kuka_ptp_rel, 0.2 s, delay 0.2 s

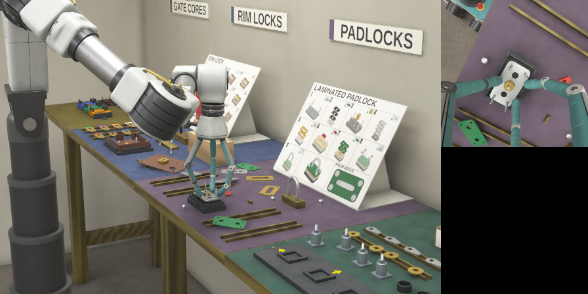R joints 43 46 -69 122 57 -94 62, 432 -164 39, -4 0 -100, 99 12 -4, 38, tips 0 -29 200, 18 14 198, -19 14 198. Torso joints 497. Base. Camera -130 -1791 628, 33 91 -26, 94 -34 -1

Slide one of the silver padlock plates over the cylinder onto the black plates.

GRIP(56.9)
SET_thumb({thumb_x 0.0, thumb_y -11.0, thumb_z 1.0})
SET_index({index_x 11.1, index_y 6.0, index_z 1.0})
SET_middle({middle_x -11.1, middle_y 6.0, middle_z 1.0})
